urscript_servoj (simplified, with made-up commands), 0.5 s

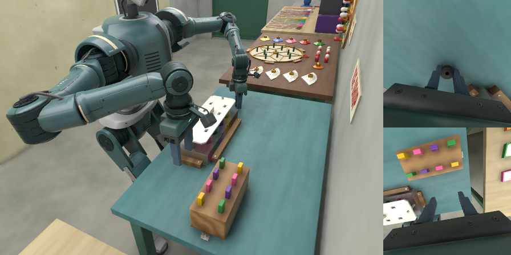R joints 94 75 -83 116 -84 99 -138, 382 -341 195, 0 0 -100, 0 -100 0, 53. L joints 82 65 -106 123 74 -73 91, 351 261 16, 0 1 -100, 49 -87 0, 29. Torso joints 370. Base. Camera 645 -785 627, -38 73 -57, 90 43 -5
right: servoj([1.6423, 1.3097, -1.4548, 2.0318, -1.4703, 1.7285, -2.4088])
right: rq_move(133)
left: servoj([1.4304, 1.1291, -1.8508, 2.1501, 1.2834, -1.2719, 1.5866])
left: rq_move(189)
set_torso([0.370])
set_base([0.000, 0.000, 0.0000])

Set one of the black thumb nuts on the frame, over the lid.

right: servoj([1.6415, 1.3100, -1.4553, 2.0316, -1.4709, 1.7275, -2.4093])
left: servoj([1.5700, 1.1139, -1.7978, 2.2327, 1.4230, -1.3937, 1.5925])
left: rq_move(198)
